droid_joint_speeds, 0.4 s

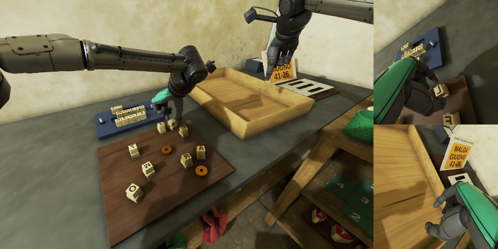R joints 136 21 -110 41 87 -73 43, 792 -257 162, -1 -2 -100, 92 -40 0, 20, tips 16 22 124, 15 71 126, 7 43 74, -10 41 66, -22 39 60. L joints 138 11 -118 74 86 -88 108, 676 80 47, -1 0 -100, -64 -77 1, 19, tips 15 -23 124, 15 -71 126, 6 -43 74, -10 -40 66, -22 -39 59. Torso joints 77. Base. Head 3 14. Camera 262 5 326, 81 5 -59, 5 -100 -2

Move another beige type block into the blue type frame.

[0.00, 0.00, 0.00, 0.00, 0.00, 0.00, 0.00, 0.79, 0.000, 0.000, 0.000, 0.000, 0.000, 0.000, 0.000, 0.000, 0.000, 0.000, 0.000, 0.000, 0.000, 0.000, 0.000, -0.02, 0.00, 0.00, 0.01, -0.01, 0.01, 0.02, 0.80, 0.000, 0.000, 0.000, 0.000, 0.000, 0.000, 0.000, 0.000, 0.000, 0.000, 0.000, 0.000, 0.000, 0.000, 0.000, 0.000, 0.000, 0.000, 0.000, 0.00, 0.00]
